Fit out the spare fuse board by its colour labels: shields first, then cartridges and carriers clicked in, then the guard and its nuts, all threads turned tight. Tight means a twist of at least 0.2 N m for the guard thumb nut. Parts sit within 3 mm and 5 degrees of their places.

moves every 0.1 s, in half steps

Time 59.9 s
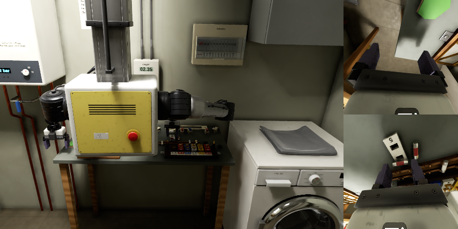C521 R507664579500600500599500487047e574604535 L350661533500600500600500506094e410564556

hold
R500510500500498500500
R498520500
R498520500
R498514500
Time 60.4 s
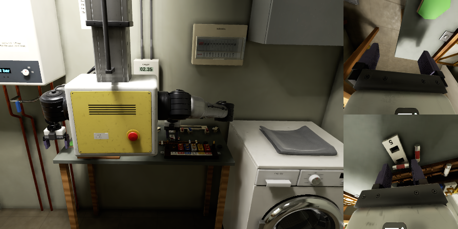C521 R507667580500600500599500488047e573605535 L350661533500600500600500506094e410564556

R500508500
hold
hold
R500500500500500500480
hold
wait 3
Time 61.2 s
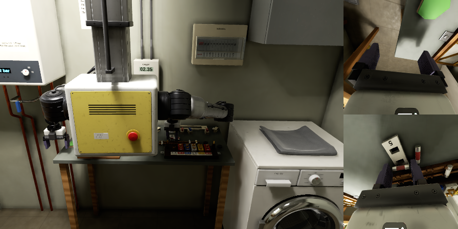C521 R507668580500600500599500488040e573606535 L350661533500600500600500506094e410564556

hold
hold
hold
R500498500500502500500
R496486501500506500500
R491476504500512500500
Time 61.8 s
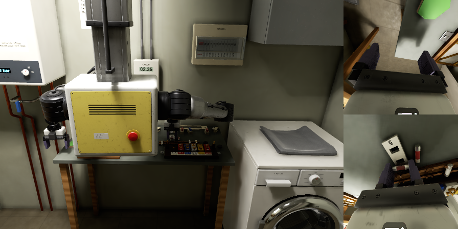C521 R507667580500600500599500486037e573606535 L350661533500600500600500506094e410564556

R481480508500520500500
R473490509502528500500
R469498510502534500500
R469500510500534500500
R471500510500534500500
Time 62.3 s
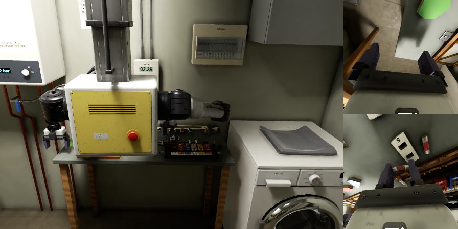C521 R500664582500600500592500461037e568607538 L350661533500600500600500506094e410564556

R472500512500534500500
R469504510500534502500
R471508510500532500500
R479518506500524500500
R487524505502514500500
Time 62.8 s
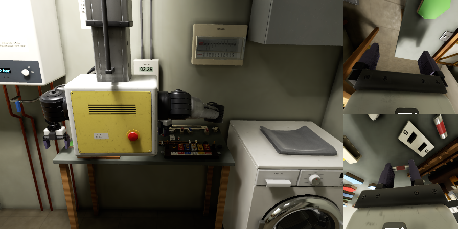C521 R493666584500600500577500436037e562611542 L350661533500600500600500506094e410564556

R496518501502506500500
R498506500500502500500
hold
hold
R500508500
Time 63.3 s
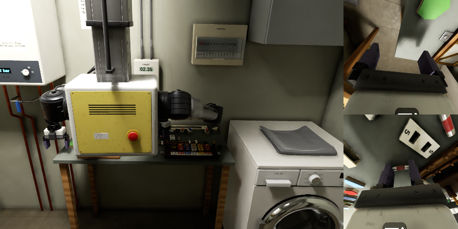C521 R492668585500600500575500434037e561612542 L350661533500600500600500506094e410564556

R502516500500500500511
hold
hold
hold
hold
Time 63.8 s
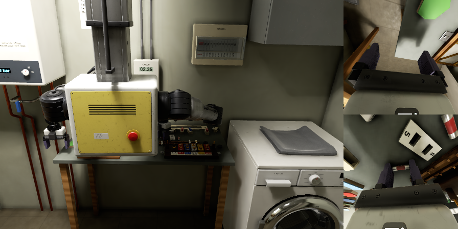C521 R492670585500600500575500434043e561613542 L350661533500600500600500506094e410564556

hold
R500498500
R502484502500504500500
R506470501500510500530
R515474503500520500500
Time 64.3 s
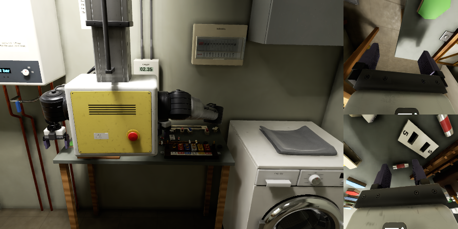C521 R493667585500600500573500431056e561611542 L350661533500600500600500506094e410564556

R523490502500528500500
R525498501500534500500
R525500501500536500500
R525500503500536500500
R527502503500534500500
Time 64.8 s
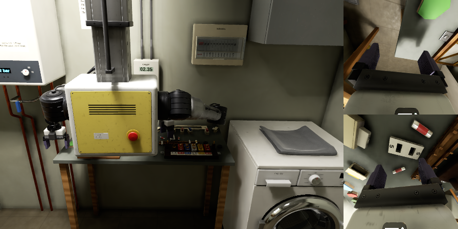C521 R499666585500600500549500413078e566611539 L350661533500600500600500506094e410564556

R527500501500534500500
R525500501500534500500
R525500501500534500500
R523502504500534500500
R519504502500526500500
